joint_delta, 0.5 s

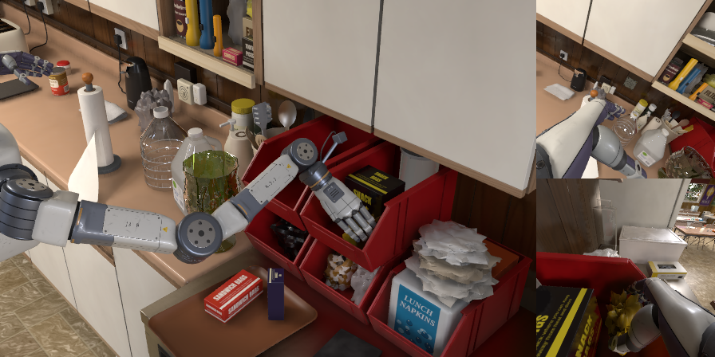R joints 64 32 -36 54 2 -90 115, 739 -513 263, 51 -14 -85, -25 -97 0, 80, tips 15 2 125, 21 100 126, 4 93 125, -13 91 121, -27 90 109. L joints 8 44 60 130 -97 98 -113, 387 412 467, 50 -73 -46, -83 -56 0, 96, tips 15 12 123, 21 -106 124, 4 -106 125, -13 -107 122, -28 -104 102. Torso joints 882. Camera -243 -1304 1152, 56 64 -52, 75 -66 -2

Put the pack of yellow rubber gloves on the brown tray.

R517519491551518448490482t500511501i500494501m500495500r500500500l500503499 L500499502500501501499500
